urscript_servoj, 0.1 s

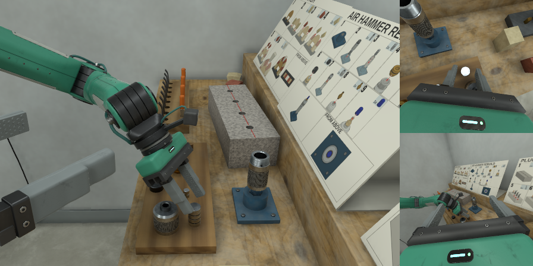R joints 14 21 4 143 -111 69 -11, 470 -142 352, 58 81 -7, 81 -59 0, 110. L joints 46 37 -60 115 -144 76 39, 595 101 82, 52 -25 -82, -44 -90 0, 44. Torso joints 692. Base. Camera 587 -391 498, 4 88 -48, 100 -3 1
servoj([0.2507, 0.3653, 0.0784, 2.4973, -1.9344, 1.2004, -0.1874]) # right
rq_move(0) # right
servoj([0.8029, 0.6407, -1.0525, 2.0014, -2.5062, 1.3183, 0.6806]) # left
rq_move(154) # left
set_torso([0.692])
set_base([0.000, 0.000, 0.0000])

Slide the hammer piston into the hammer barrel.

servoj([0.7934, 0.6330, -1.0589, 1.9787, -2.5192, 1.2989, 0.6750]) # left
set_base([0.000, 0.000, -0.0005])
